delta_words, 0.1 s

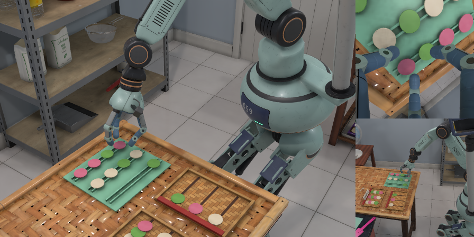R -165 780 990, -23 93 -30, -97 -19 17, 51, tips 0 -33 146, 29 17 146, -29 16 146. Base. Camera 853, 0 58 81, 100 0 0

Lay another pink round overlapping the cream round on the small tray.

R left 12 down 7 away 14 tipaway 0 open 1i500500500m500500500 B500500500
